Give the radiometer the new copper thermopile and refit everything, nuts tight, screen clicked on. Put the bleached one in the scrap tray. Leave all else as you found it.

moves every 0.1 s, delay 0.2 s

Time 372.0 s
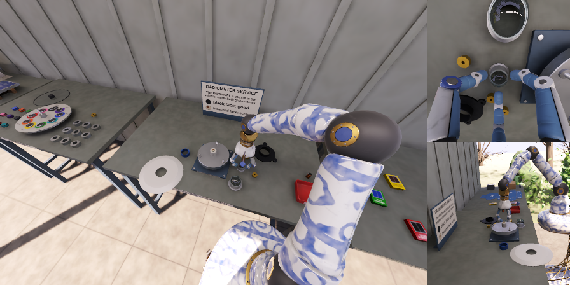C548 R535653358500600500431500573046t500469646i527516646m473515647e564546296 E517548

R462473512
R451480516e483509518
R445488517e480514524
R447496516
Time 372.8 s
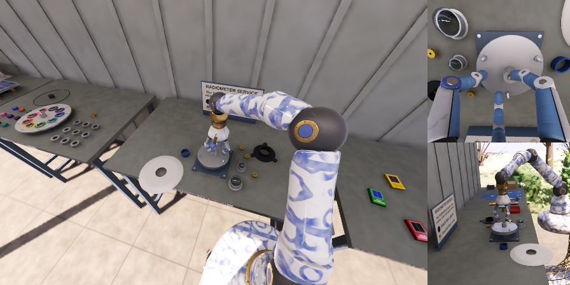C548 R503638368501600499432501573046t500469646i527516646m473515647e549552306 E517548

R501511500
R501507500
hold
hold
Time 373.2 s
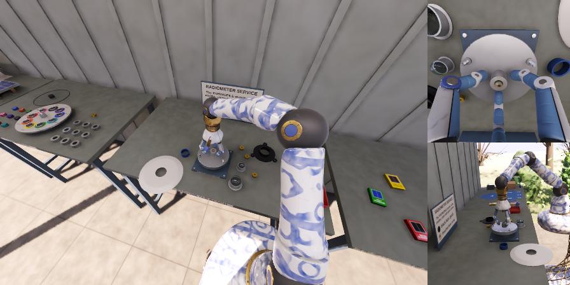C548 R499644369500600499432501573046t500469646i527516646m473515647e547555309 E517548

hold
Rt500504500i497498500m504498500
R500499499i496498500m505497500
Rt500504500i496498500
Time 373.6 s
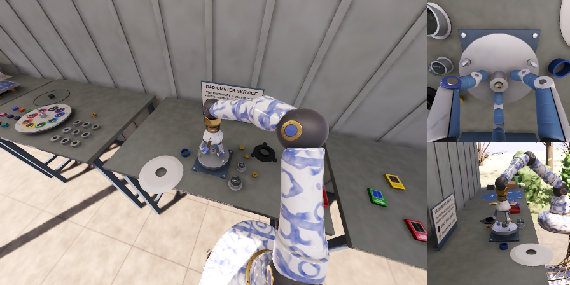C548 R499645369500600500432500573046t500469646i527516646m473515647e547555309 E517548

R500499500t500504500i496498500m505497500
Rt500504500i496497500m505497500
Rt500504500m505497500
Rt500504500i496497500m505497500
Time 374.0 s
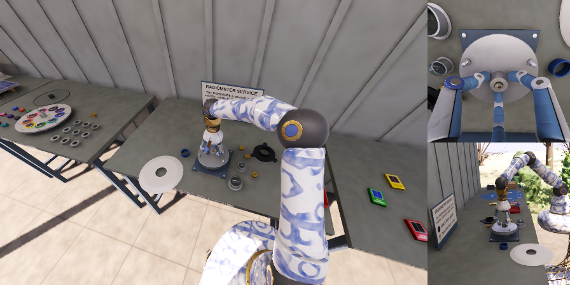C548 R499645369500600500432500573037t500473646i523514646m478512647e547555309 E517548

Rt500504500i496498500m503499499
Rt500499500i498499500m501500499
Rt500503499i496498498m506497497
Rt500506497i492495496m510494495
Ri493496496m510494496
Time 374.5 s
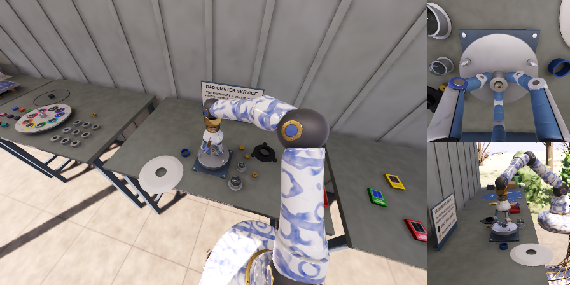C548 R499645369500600500432500573029t500477647i519511647m482511647e547555309 E517548

hold
Rt500505498m508495497
hold
hold
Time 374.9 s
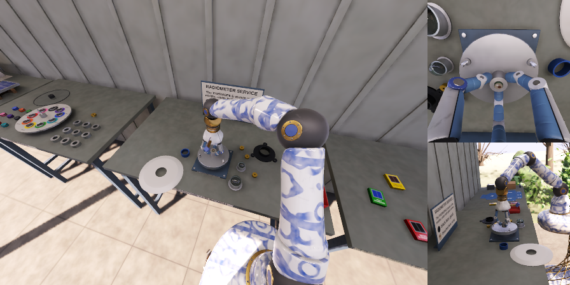C548 R499645369500600500432500573027t500478646i519511646m483510647e547555309 E517548

hold
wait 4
R500497500
R500494500
R500490499
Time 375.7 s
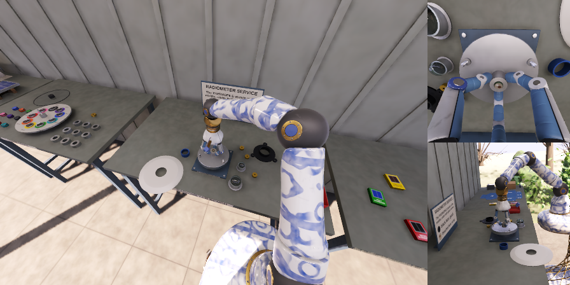C548 R499645369500600500432500573027t500478646i519511646m482510647e547555309 E517548

R500486499
R500481500
R503481507
R511486521
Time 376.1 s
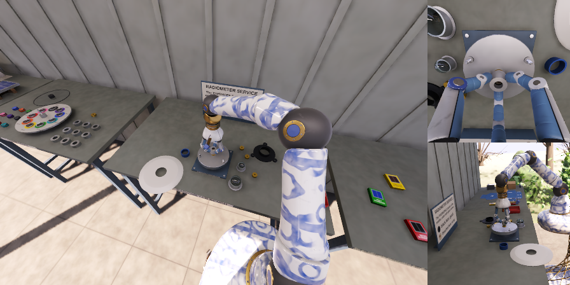C548 R499640369500600500431500573027t500478646i519511646m482510647e547554308 E517548

R520495536
R525507546t500506498i492496497m510495496
R526519549t500507497i491496496m511494495
R525531547t500508497i490495496m512493494
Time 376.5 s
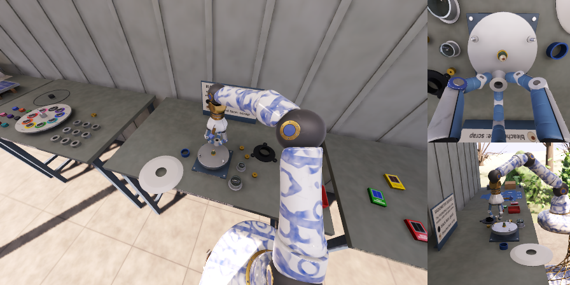C548 R505635380500600499432500573027t500478646i519511646m482510647e547557311 E517548

R521538538
R514542524
R507539513e503524512
R502527505
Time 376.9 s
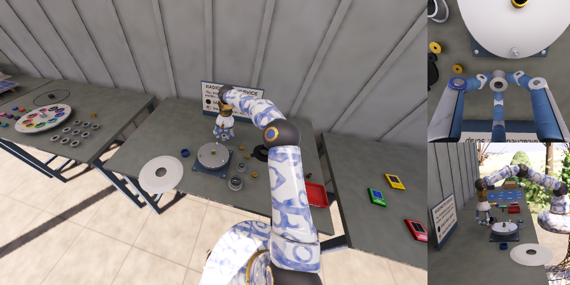C548 R514646396500600499432501573026t500478646i519511646m483510647e546574323 E517548

R501515501t500506498i491496497m509495496
R500508499t500505498i492496497m508495496
R500505500i493497497
hold
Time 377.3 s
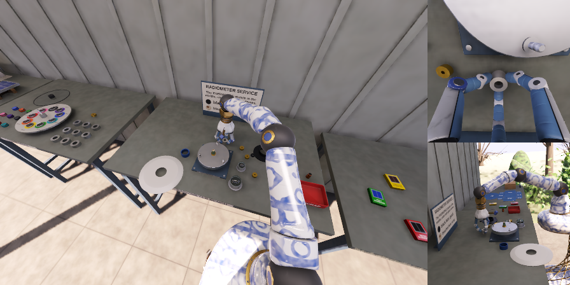C548 R516659400500600499432500573026t500478646i519511646m483510647e547581326 E517548

R500501500i492496497
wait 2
Rt500503499i495498498m505497498
Rt500501500i499500500m501500500
Rt500499500i501501500m499500500
Rt500498500i501501500m499501500
Rt500498500i502501500m498501500
Rt500497500i502501500m498501500
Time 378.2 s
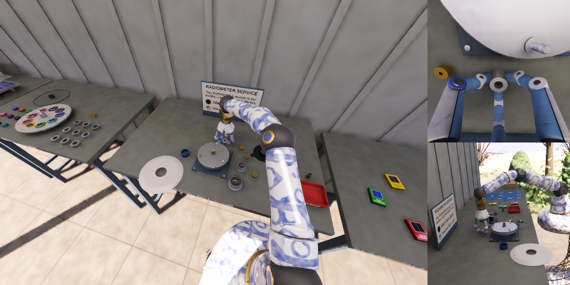C548 R516660400500600500432500573029t500477646i520511646m482510647e547581327 E517548

Rt500497500i503502500m497502500
Rm495503500
hold
Rt500499500
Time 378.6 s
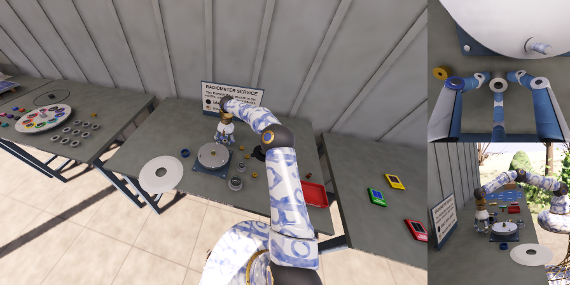C548 R516660400500600500432500573035t500474646i522513646m479512647e547581327 E517548

hold
hold
R500498500
R500495500
R500491499
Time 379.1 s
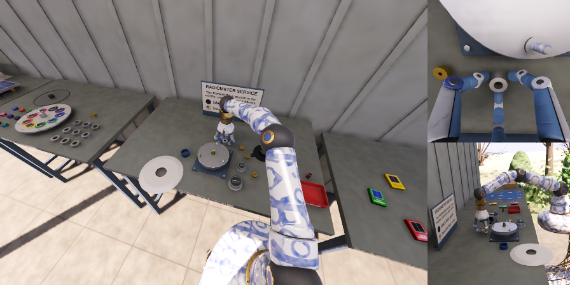C548 R516660400500600500432500573039t500472646i524513646m476514647e547581327 E517548

R500487499
R499479498
R497468495
R492462485
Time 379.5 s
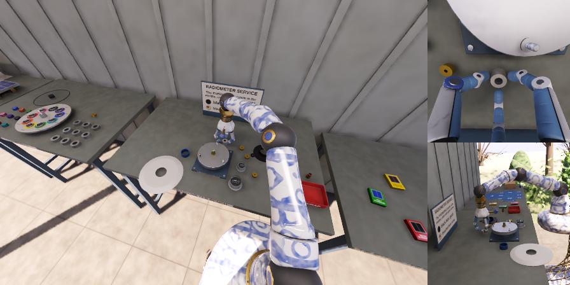C548 R516656400500600500432500573039t500472646i524513646m476514647e547580326 E517548

R484461470
R477467458
R473477449
R474491449e503468473
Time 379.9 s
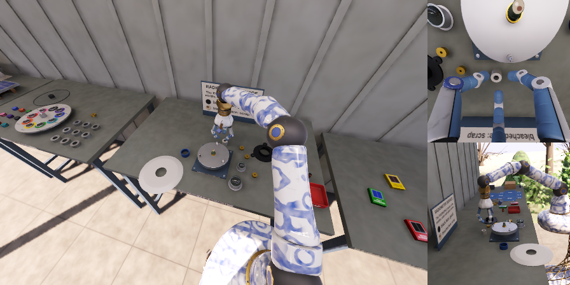C548 R511640391500600500432500573039t500472646i524513646m476514647e547569320 E517548

R477506457
R484515470
R492516485
R498513496
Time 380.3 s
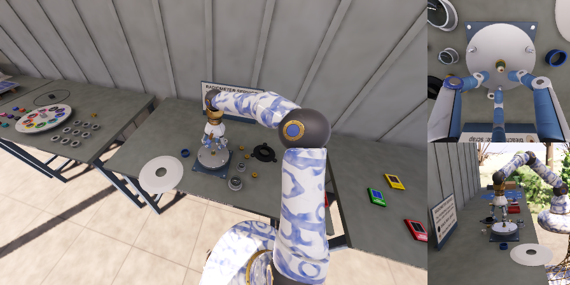C548 R500639371500600501432500573039t500472646i524513646m476514647e547555309 E517548

R500509500
R500506500
hold
hold
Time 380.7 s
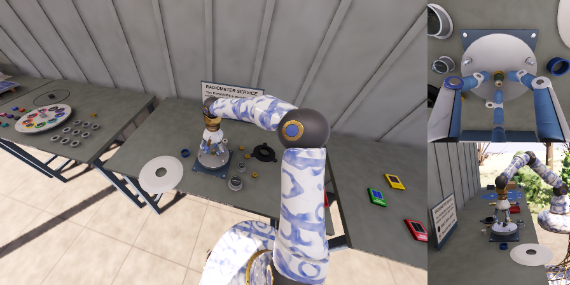C548 R499643369500600500432500573039t500472646i524513646m476514647e547554309 E517548

hold
Rt500504500i497498500m504498500
Ri496498500m505497500
Rt500504500
Rt500504500i496498500m505497499
Rt500504500i496498500m505497499
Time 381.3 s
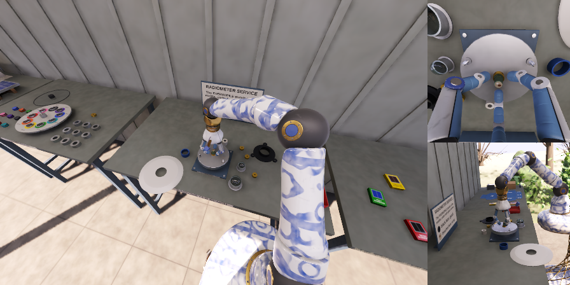C548 R499644369500600500432500573034t500475646i522512646m478513647e547555309 E517548

Rt500504500i496498500m505497500
Rt500504500i496498500
Rt500504500i496498500m504498500
Rt500504500i496498500m504498500
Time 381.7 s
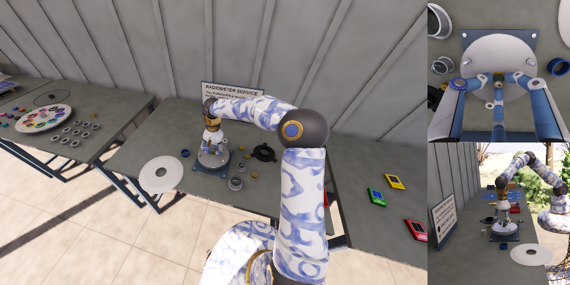C548 R499644369500600500432500573024t500480646i518510646m484509646e547555309 E517548

Rt500504500i496498500m504498500
Rt500504500i496498500m504498500
Rt500504500i496497500m504497500
Rt500501500i498499499m502499499
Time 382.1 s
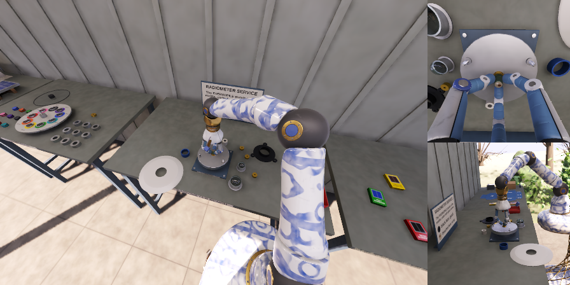C548 R499644369500600500432500573015t500484646i513508646m488507647e547555309 E517548

Rt500504498i494496497m506496497
Rt500507496i491494494m510494494
Rt500508495i489494493m511494493
Rt500508496i490494494
hold
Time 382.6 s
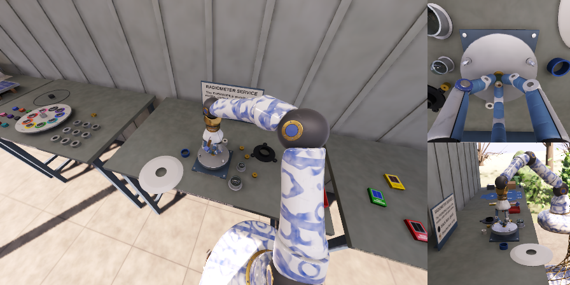C548 R499644369500600500432500573011t500486646i512507647m489506647e547555309 E517548

hold
hold
hold
hold
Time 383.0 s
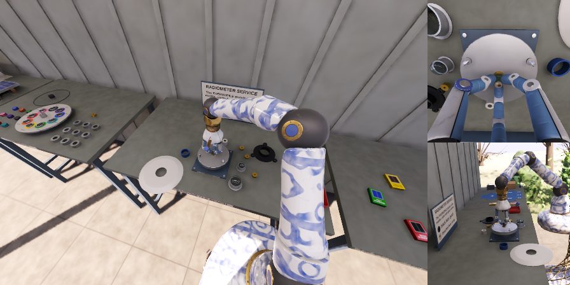C548 R499644369500600500432500573010t500486646i511506646m490506646e547555309 E517548

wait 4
R500498500
R500496500
R500492499
R500488499
R506485497
R520484492
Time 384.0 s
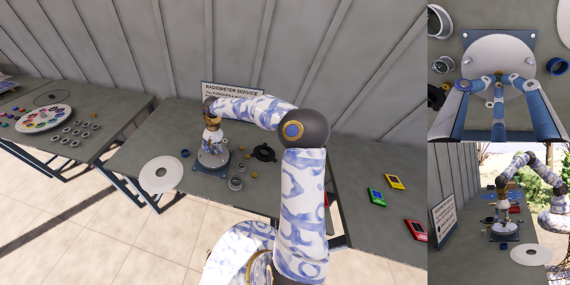C548 R499642369500600500432500573010t500486646i511506646m490506646e547554308 E517548

R535487485
R546490480
R552494477m509494495
R553497476e522482466
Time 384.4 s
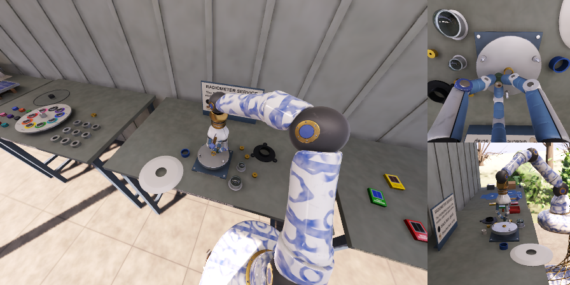C548 R505637366500600500432500573010t500486646i511506646m490506646e551549302 E517548

R554498476
R554499476
R553500476499500500500
R553501477
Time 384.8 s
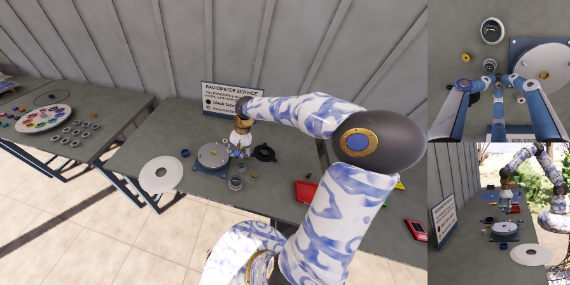C548 R530635355500600501431499573010t500486646i511506646m489506646e560540286 E517548

R553502477
R553503476
R553504476500500500500
R552505477
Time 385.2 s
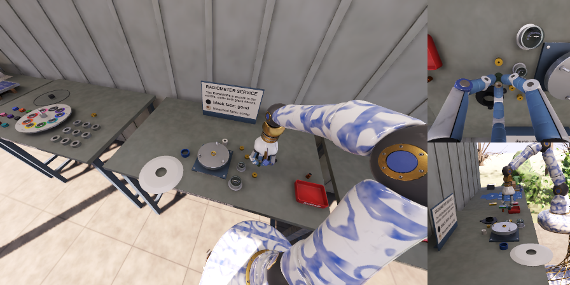C548 R553635345500600500431500573010t500486646i511506646m489506646e562535273 E517548

R553506477
R552507477e512501489
R553508476
R552511477
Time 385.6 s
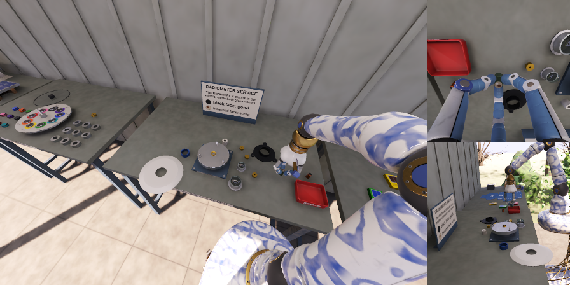C548 R576638335499600501431499573010t500486646i511506646m489506646e563534266 E517548

R548514479
R540516483
R530516487
R517515492
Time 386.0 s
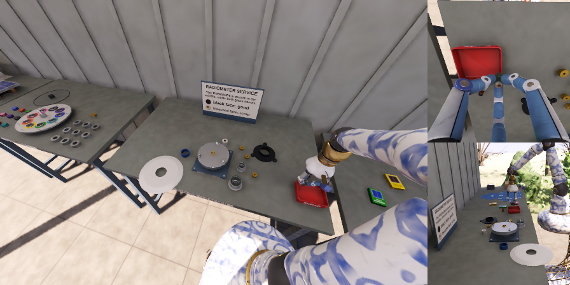C548 R598642325499600500431499573010t500486646i511506646m489506646e571535262 E517548

R507511497
hold
R500501500
hold
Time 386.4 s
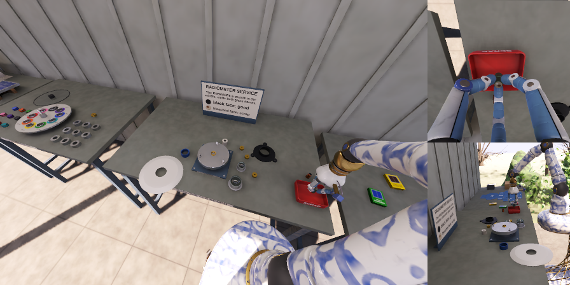C548 R607648321500600500431499573010t500486646i511506646m489506646e577538262 E517548

hold
R501509501
R503519502
R504520503
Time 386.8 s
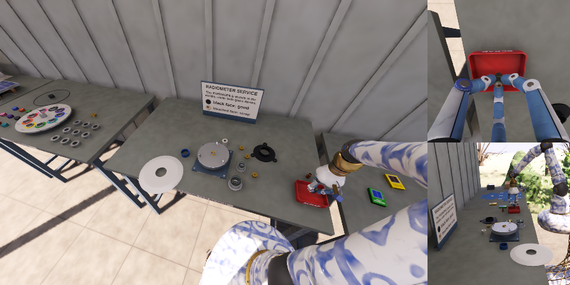C548 R607649321500600500431500573010t500486646i511506646m489506646e578538263 E517548

R503515502
R501510501
R501506500
hold
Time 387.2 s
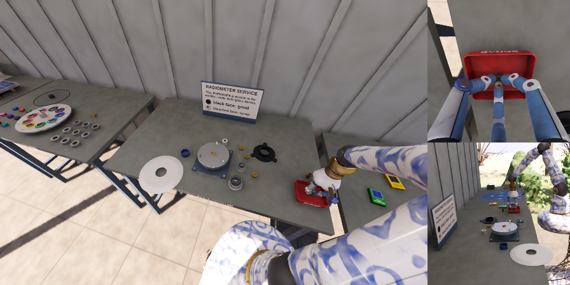C548 R609657322500600500431500573010t500486646i511506646m489506646e583541266 E517548

R500500500
hold
hold
Rt500504498i495497498m505497498
